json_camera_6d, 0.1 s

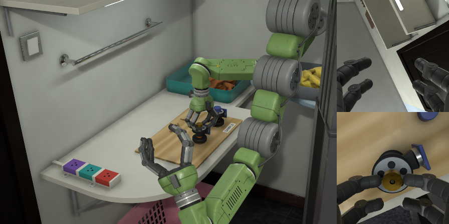R 135 66 1797, 4 90 44, 85 -27 45, 26, tips 18 -21 130, 18 21 130, -18 21 130, -18 -21 131. L -19 61 1113, -39 -90 21, -87 43 23, 61, tips 19 39 147, 18 -39 147, -18 -39 147, -18 39 147. Base. Camera 1697, -4 -90 -44
{"right": {"position": [0.135, 0.066, 1.797], "rotation": [-0.522, -0.359, 0.774, 0.852, -0.265, 0.452], "gripper": 0.026, "thumb": [0.018, -0.021, 0.130], "index": [0.018, 0.021, 0.130], "middle": [-0.018, 0.021, 0.130], "ring": [-0.018, -0.021, 0.131]}, "left": {"position": [-0.019, 0.061, 1.113], "rotation": [0.294, 0.094, 0.951, -0.873, 0.433, 0.226], "gripper": 0.061, "thumb": [0.019, 0.039, 0.147], "index": [0.018, -0.039, 0.147], "middle": [-0.018, -0.039, 0.147], "ring": [-0.018, 0.039, 0.147]}, "base": [0.000, 0.000, 0.000]}

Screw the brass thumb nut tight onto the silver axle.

{"right": {"position": [0.141, 0.063, 1.803], "rotation": [-0.878, -0.177, 0.445, 0.477, -0.407, 0.779], "gripper": 0.026, "thumb": [0.018, -0.021, 0.130], "index": [0.018, 0.021, 0.131], "middle": [-0.018, 0.020, 0.130], "ring": [-0.018, -0.021, 0.130]}, "left": {"position": [-0.019, 0.060, 1.112], "rotation": [0.293, 0.095, 0.951, -0.873, 0.432, 0.226], "gripper": 0.062, "thumb": [0.019, 0.039, 0.147], "index": [0.018, -0.039, 0.147], "middle": [-0.018, -0.039, 0.147], "ring": [-0.018, 0.039, 0.147]}, "base": [0.000, 0.000, 0.000]}
